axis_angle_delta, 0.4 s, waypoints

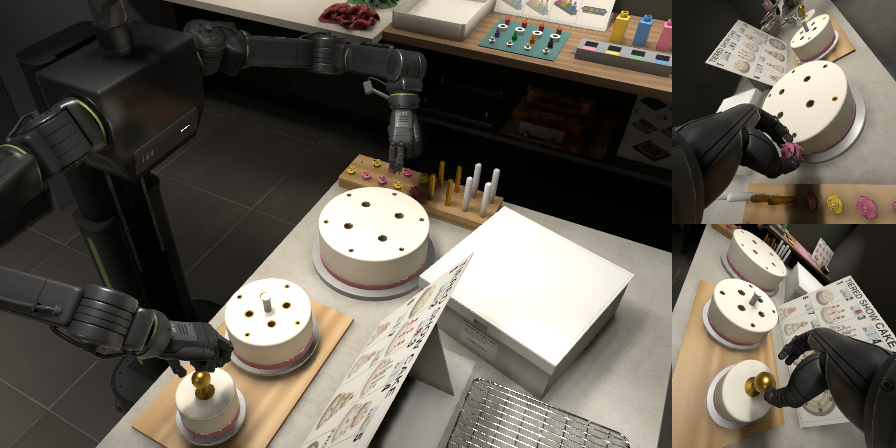R 501 -383 1058, 0 -1 -100, 61 79 -1, 44, tips 13 11 104, 20 67 105, 5 68 105, -8 34 56, -18 32 50. L 545 236 1050, -1 0 -100, -44 90 1, 19, tips 13 -23 104, 19 -54 105, 5 -55 105, -9 -36 47, -18 -36 43. Base. Camera 949 -733 1811, -37 64 -67, 88 48 -2

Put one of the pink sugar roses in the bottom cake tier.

right position: 0.0 0.0 0.0; rotation: 0.96 0.13 0.23 0.1; thumb: 0.0 0.0 0.0; middle: 0.0 0.0 0.0; ring: 0.0 0.0 0.0; little: 0.0 0.0 0.0
left position: 8.8 -7.2 1.2; rotation: 0.05 -0.55 -0.83 2.1; gripper: 0.4; thumb: 0.2 -1.7 -0.5; index: -0.1 0.8 -0.2; middle: 0.0 0.9 -0.3; ring: 0.0 0.0 0.0; little: 0.0 0.0 0.0
base: 0.0 0.0 0.0
